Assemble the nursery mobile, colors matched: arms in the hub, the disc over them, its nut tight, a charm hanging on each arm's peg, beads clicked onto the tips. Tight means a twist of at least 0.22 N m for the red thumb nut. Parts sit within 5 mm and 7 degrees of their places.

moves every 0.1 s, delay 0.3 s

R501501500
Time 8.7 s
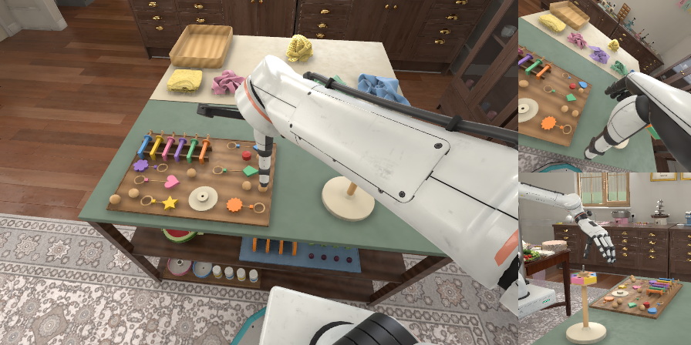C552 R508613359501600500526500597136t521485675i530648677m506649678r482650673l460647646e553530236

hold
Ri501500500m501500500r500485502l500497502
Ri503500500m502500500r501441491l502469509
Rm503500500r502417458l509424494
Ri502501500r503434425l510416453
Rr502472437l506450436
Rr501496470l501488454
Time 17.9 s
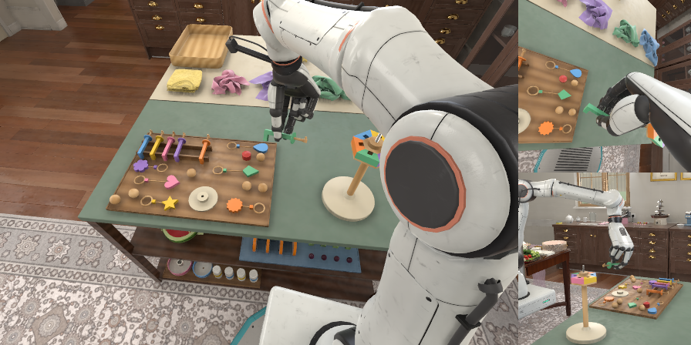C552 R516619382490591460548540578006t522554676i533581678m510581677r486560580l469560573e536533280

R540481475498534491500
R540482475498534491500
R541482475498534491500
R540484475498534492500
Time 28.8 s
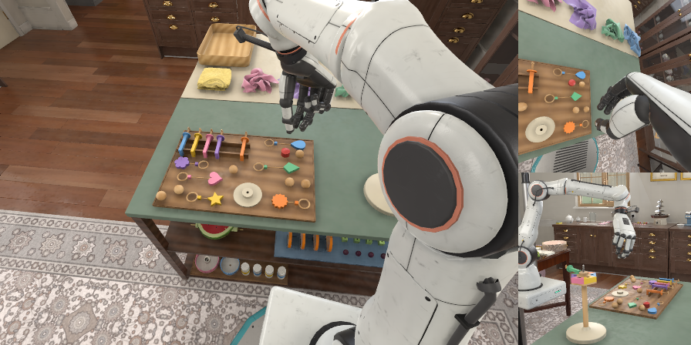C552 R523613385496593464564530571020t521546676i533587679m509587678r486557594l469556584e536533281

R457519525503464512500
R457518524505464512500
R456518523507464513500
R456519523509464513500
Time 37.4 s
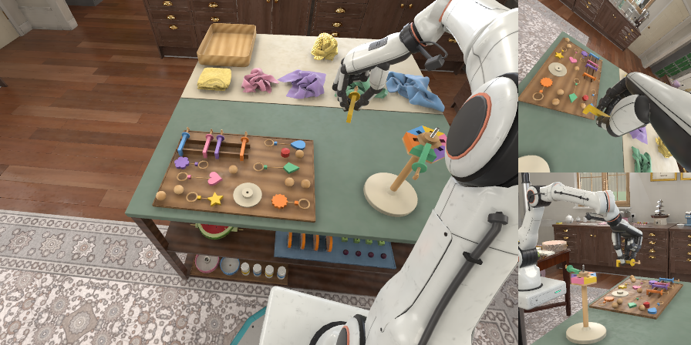C552 R567611401506600505408503540006t521552676i534578677m508579677r485561580l469559573e559539293

R553484486502506496500
R552487487502505496500
R549494488502504496500
R542500489502504496500
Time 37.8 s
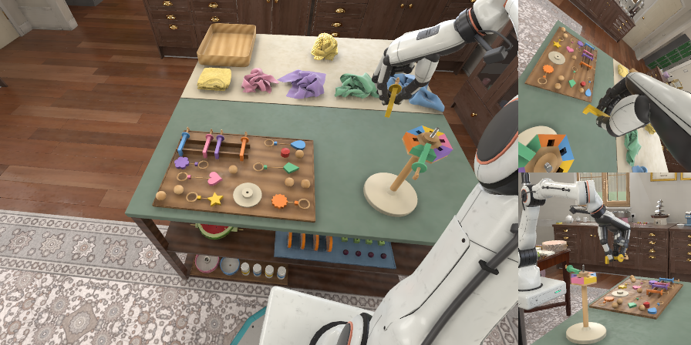C552 R593600395512599510413505549006t521552676i534578677m508579677r485561580l469559573e563538288

R530507492501503497500
R517511495501502498500
R506509498500501498500
R501503498
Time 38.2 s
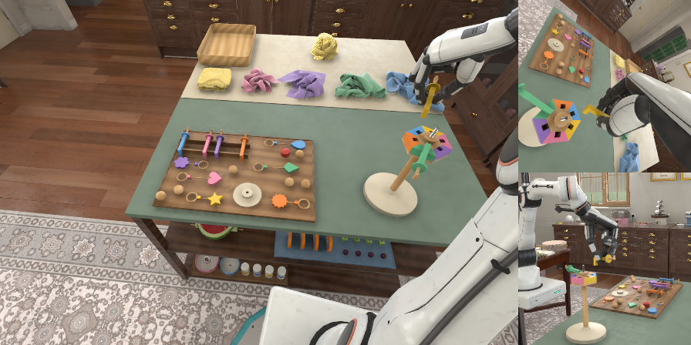C552 R613598390517598512416508554006t521552676i534578677m508579677r485561580l469559573e569539287

R499500499
hold
hold
hold
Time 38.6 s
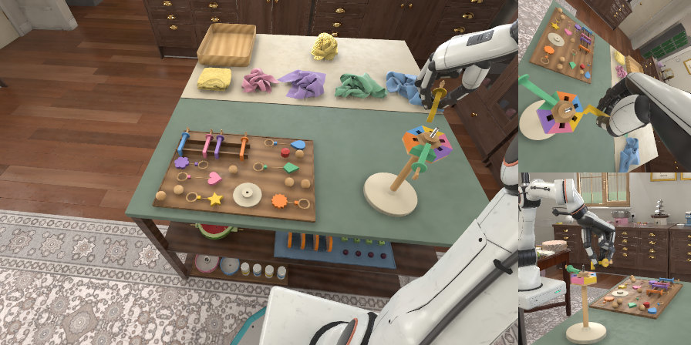C552 R616601389518598512417509555006t521552676i534578677m508579677r485561580l469559573e570539287

R499501499
hold
R499501499
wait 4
Ri495481492
hold
hold
R506503493499501499500
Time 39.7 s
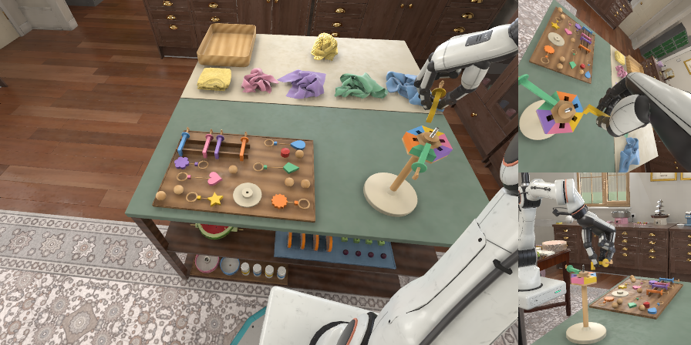C552 R616601390518598512417509555006t521552676i534578677m508579677r485561580l469559573e570539287

R512506488499502497500
R512508488499502498500
R509509491499502498500
R504509496
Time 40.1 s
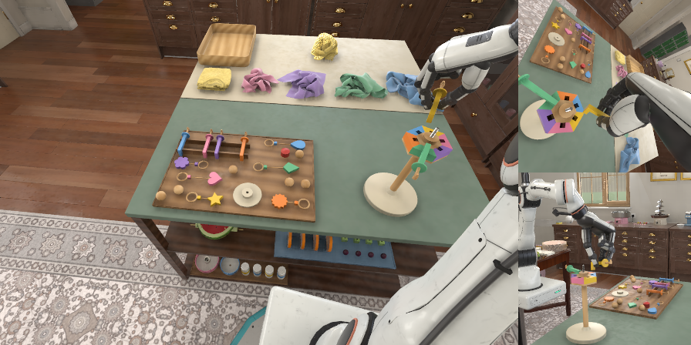C552 R617601388519598511418510556006t521552676i532578678m508579677r485561580l469559573e570539286

R499507499
R497505500
R497504500
R497503499
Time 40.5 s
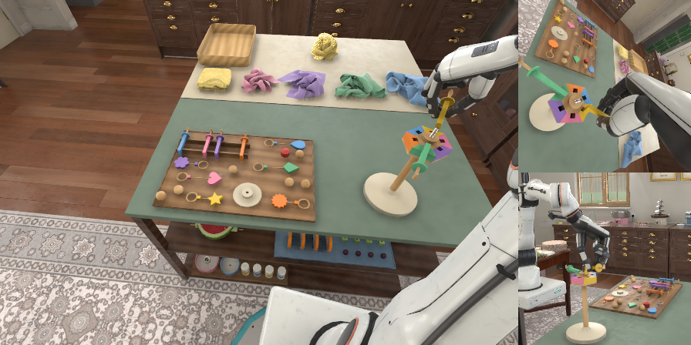C552 R621605385522597509419513558006t521552676i532578678m508579677r485561580l469559573e570538285

R497503499
R497503499500500502500
R498503499499501504500
R501504499499501507500
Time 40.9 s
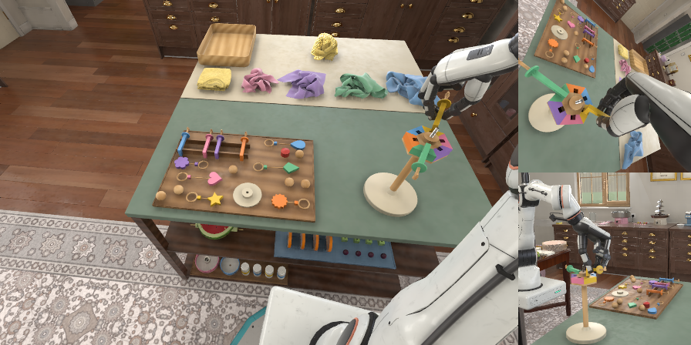C552 R620607385522597509419513558006t521552676i532578678m508579677r485561580l469559573e569538285

R504505499498501510500
R508508499498501513500
R509510499498501514500
R506508499498501509500
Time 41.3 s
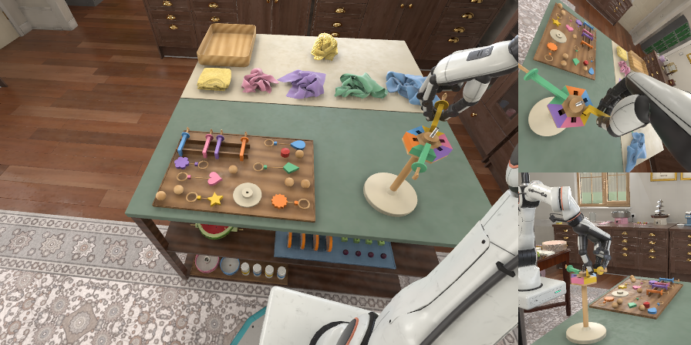C552 R619608385517598508419509558006t520552676i532578677m508579677r485561580l469559573e571539286

R502505499499500503500
hold
hold
R500502499500500502500
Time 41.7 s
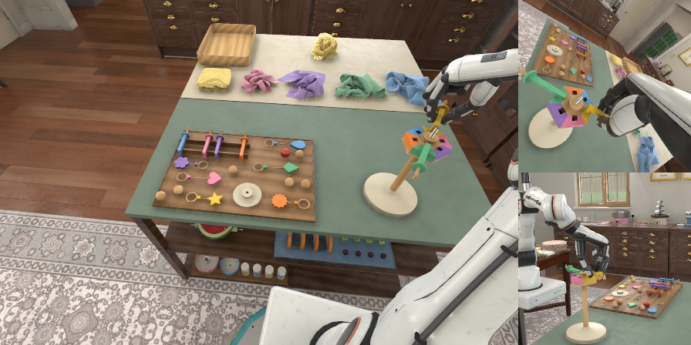C552 R622610385500600505420497559006t520552676i532578678m508579677r485561580l469559573e580546291

R501503499499500503500
R502505499499500504500
R501504499499500504500
R501503499
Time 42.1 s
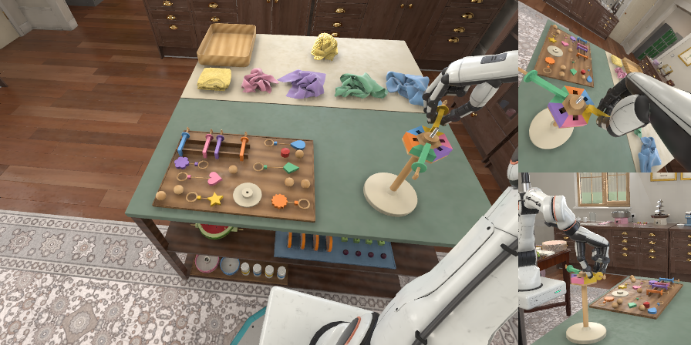C552 R622611385498600505420496559006t520552676i532578678m508579677r485561580l469559573e581547292

hold
hold
hold
R499502498502500499500
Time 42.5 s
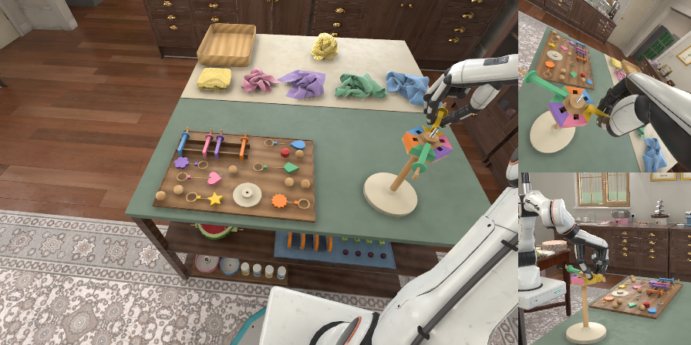C552 R622612385493600504420492559006t520552676i532578678m508579677r485561580l469559573e583549294

R498503497503500498500
R498504497503500498500
R498504497503500498500
hold
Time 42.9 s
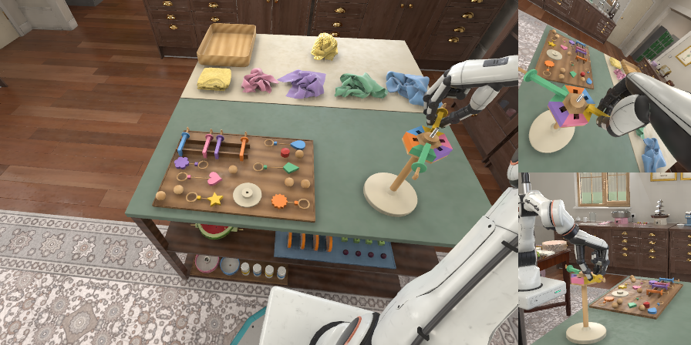C552 R622613385494600505420492559006t520552676i532578678m508579677r485561580l469559573e583548293

hold
hold
Rt503526490i498486494m500488494
Rt501509497i499495498m500496498
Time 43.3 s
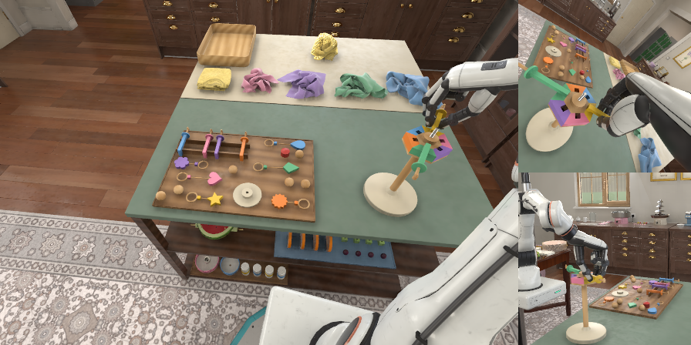C552 R622614385497600509420492559006t520552676i532578678m508579677r485561580l469559573e581546291

Rt500499500i500501500m500501500
Rt500499500i500501500
Rt500499500i500502500m500502500
Rt500498500i500502500m500502500
Rt501495500i500506500m500506500r500499502l500499502
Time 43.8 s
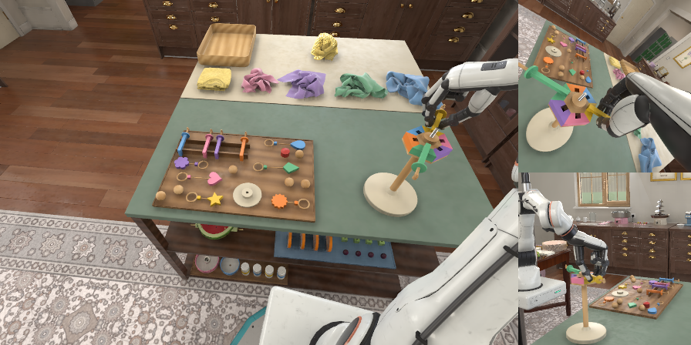C552 R622614385497600508420492559009t520550676i533580678m509581678r485561580l469559573e581546291

Rt501495500i500506500r500500505l500500504
Rt501497500i501505500m500504500r500499506l501497507
Rr500499504l501499504
R499498499r501496506l501497505
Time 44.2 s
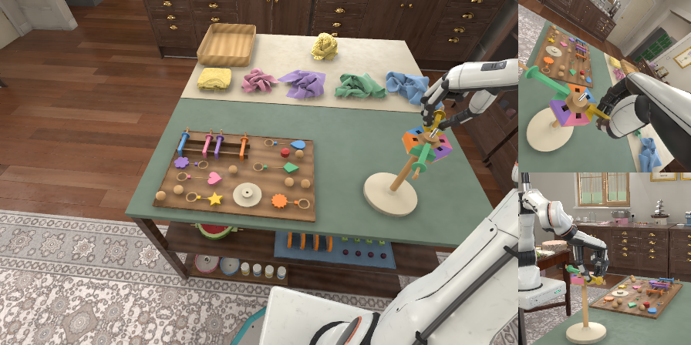C552 R622614385497600508420492559018t520546676i533585678m509585678r485560581l469559574e581546291

R499485499r500497505l501498504
R499471499r500498505l501498504
R499465499r500500503l501500502
R499470499r500501502l500501502
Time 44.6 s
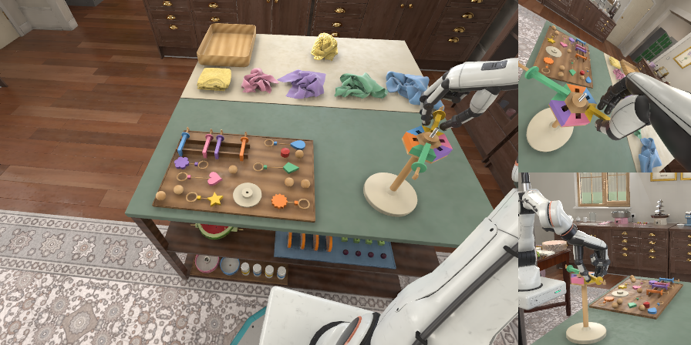C552 R622613385496600508420492559022t521544676i534588678m509588678r486557589l469556581e581546291

R499483499
R499495499r500500501
hold
hold
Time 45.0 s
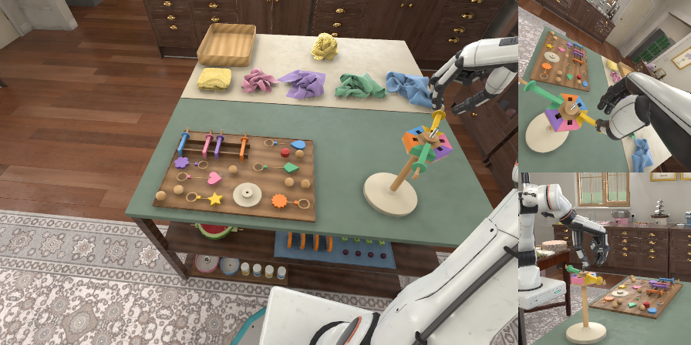C552 R622599385497600509420492559022t521544676i534588678m509588678r486557593l470555584e580546291

R489494502499498500500
R476489506499497501500t501506499i500497499m500498499r500500498l501500498
R460496511498496501500t501501500i500499500m501500500r500501500l501500500
R449507514498494502500t501506499i500497499m500497499r500501498l501500498
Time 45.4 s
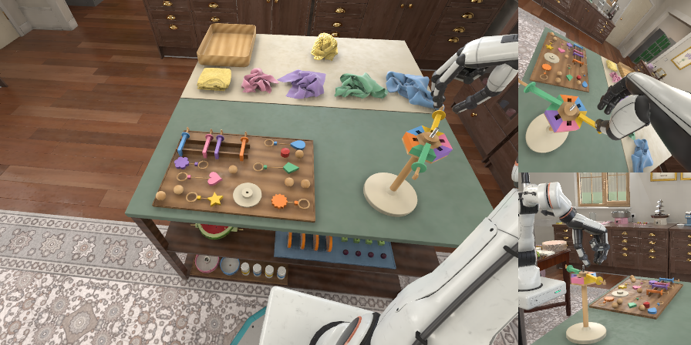C552 R622599385497600508420492559022t521544676i534588678m509588678r486557594l469556585e581546291

R444516516497493502500t501510497i499495498m500495498r500500496l500500496
R444520516497493502500t500499500i500501500m500501500r500500501l500500501
R444523516498493502500t499500500i500500501m500500501r500500501l500500501
R446525515498493502500t500503499i500499500m500498500r500501497l500501497
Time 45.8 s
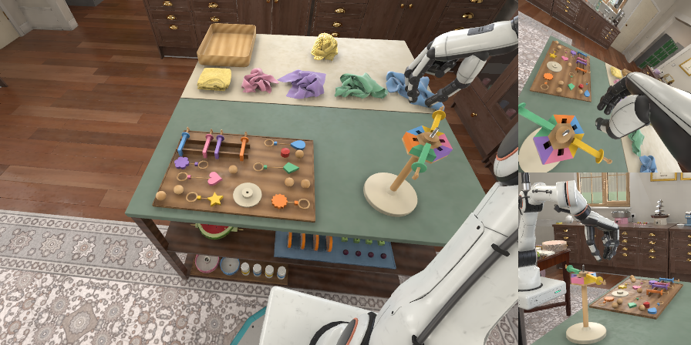C552 R603598391494600505416492553015t522549675i534585677m509586677r486558592l470556583e575544292

R446526515498494502500i499496499r500500496l501501496
R445526515498494502500t500494502i500503501m500503501r500500503l500500502
R445526514498494502500r500500503l500500502
R445526514498493502500i501504501r500500503l500500503
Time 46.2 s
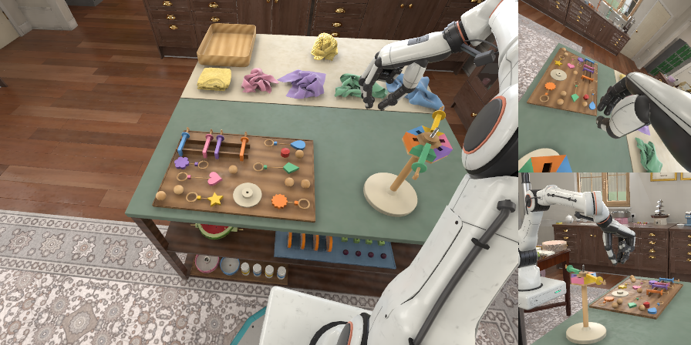C552 R579608398492600499411493544008t522554674i533583677m509583676r486558589l470557581e568544297

R445525513499494502500r500500502l500499502
R445523513500494502500
R444521512500495501500
R444520512501495501500
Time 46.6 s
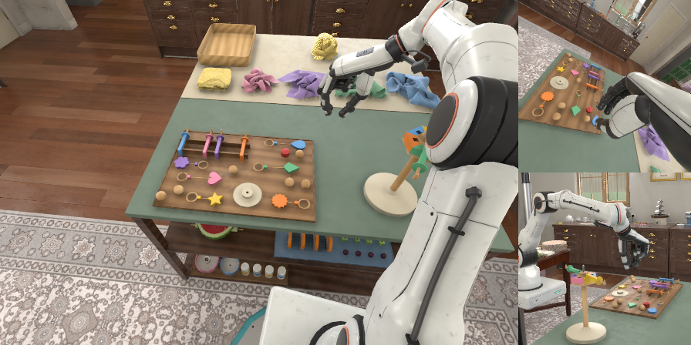C552 R555620405490599493407493535019t522547676i534587678m509587678r486557593l470556583e562547304

R443518512502495502500l501500500
R442517512503496502500
R442516511503497501500
R442516510504497501500
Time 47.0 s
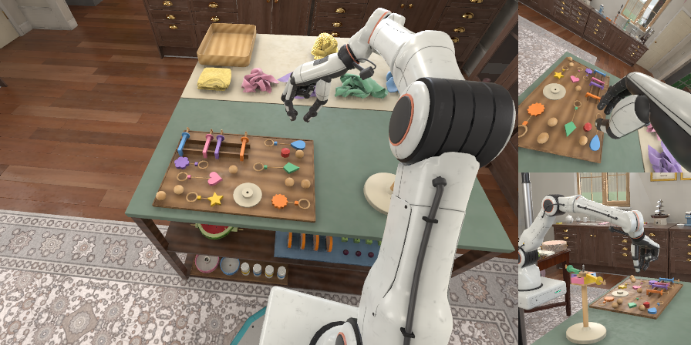C552 R531629411490599492404493527020t522546676i534587678m509587678r486557594l469555585e554550310

R442517510504497502500
R443517510504497502500
R444519511505497502500
R444521511505497502500
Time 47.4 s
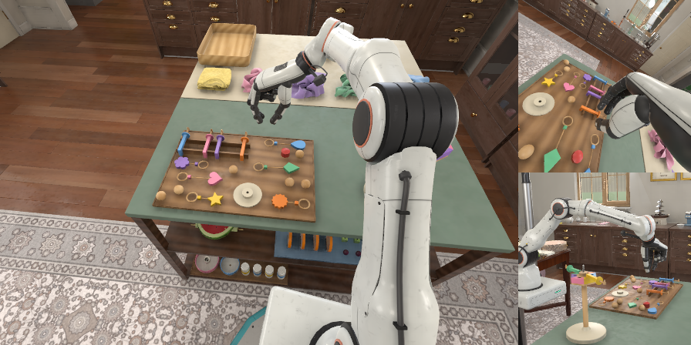C552 R505636416490599494403492521020t522546676i534587678m509587678r486557594l470555585e545555316

R445524510505498502500
R448526508504498502500
R457525506504498502500
R467525505
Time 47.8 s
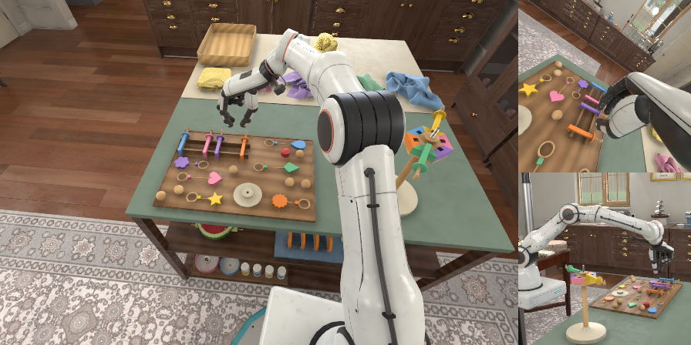C552 R480645422489599498402490516020t522546676i534587678m509587678r486557594l470555585e535562322

R478520503
R487515501502500501500
R495507500
hold
